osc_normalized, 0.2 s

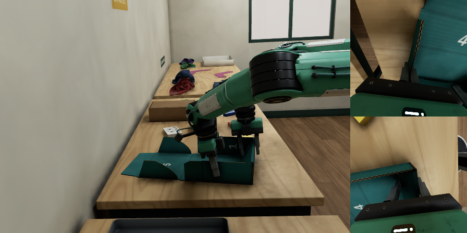R 557 -68 839, -12 -1 -99, -99 -10 12, 45. L 637 136 840, -21 -3 -98, 10 -99 1, 3. Base. Camera 403 1151 1316, 33 -91 -26, -94 -32 -5

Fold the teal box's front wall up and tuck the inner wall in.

[0.000, 0.000, 0.000, 0.000, 0.000, 0.000, 0.20, 0.000, 0.000, 0.000, 0.000, 0.000, 0.000, 1.00, 0.000, 0.000, 0.000]
